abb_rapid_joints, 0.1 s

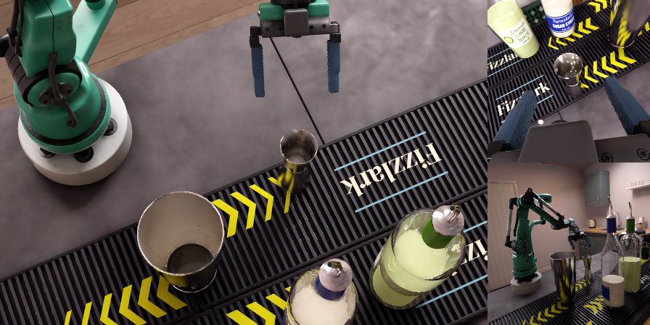R joints -48 16 128 -51 109 105, 267 103 165, 34 -73 -60, -91 -42 0, 76. Camera 365 -300 1026, -13 32 -94, 93 37 -1
MoveAbsJ [-48.4,15.9,128.4,-50.7,108.6,104.5], vmax, fine, tool0;
g_MoveTo 75.5;

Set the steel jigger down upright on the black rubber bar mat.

Stop;
